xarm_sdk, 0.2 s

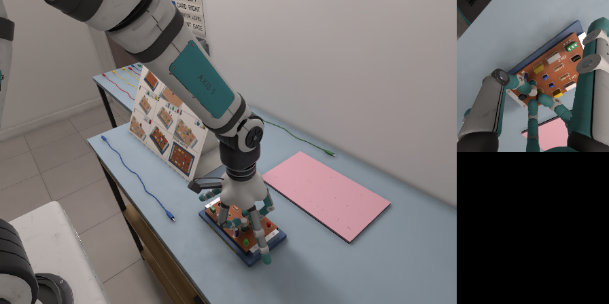R 470 23 864, 0 1 -100, 100 -1 0, 19, tips 0 -18 132, 111 -36 130, 10 14 133, -10 14 132, -112 -36 130. Base. Camera 195 -317 1403, 47 64 -61, 77 -63 -7
arm.set_servo_cartesian([470.3, 23.1, 864.4, -179.8, -0.3, 89.3])
arm.set_gripper_position(101)
arm.move_thumb(0.0, -17.6, 132.4)
arm.move_index(111.5, -36.3, 130.5)
arm.move_middle(10.0, 14.1, 132.6)
arm.move_ring(-10.0, 14.1, 132.2)
arm.move_little(-111.9, -36.4, 130.0)
base.move(0.0, 0.0, 0.0)

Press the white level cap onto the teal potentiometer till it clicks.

arm.set_servo_cartesian([470.0, 22.6, 867.2, -179.8, -0.3, 89.3])
arm.set_gripper_position(100)
arm.move_thumb(0.0, -17.7, 132.4)
arm.move_index(112.5, -36.6, 130.1)
arm.move_middle(10.4, 14.2, 132.6)
arm.move_ring(-10.1, 14.3, 132.2)
arm.move_little(-112.3, -36.5, 130.1)
